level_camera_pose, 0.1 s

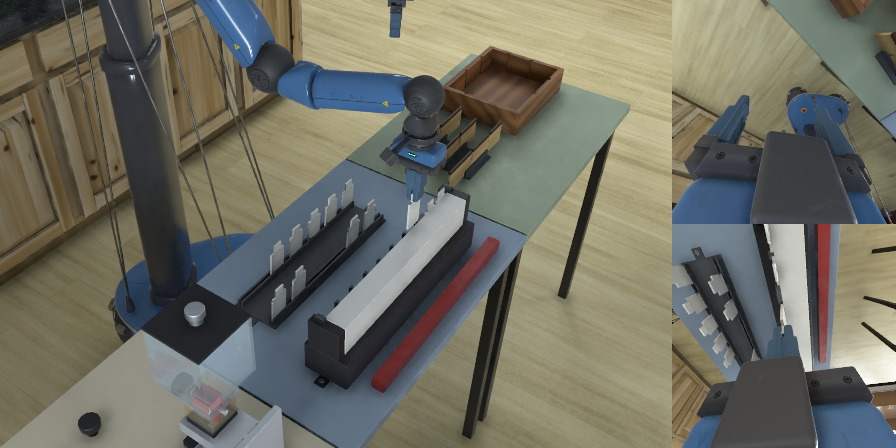R 162 971 1223, 0 100 0, 82 0 -57, 3. L 171 1000 2015, 0 100 0, -11 0 -99, 94. Base. Camera 1202, 0 65 76, 100 0 0
R541743556500600500582500443003 L543750754500600500489500401094 B500500500

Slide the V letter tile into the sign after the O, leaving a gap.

R541745556500600500582500443000
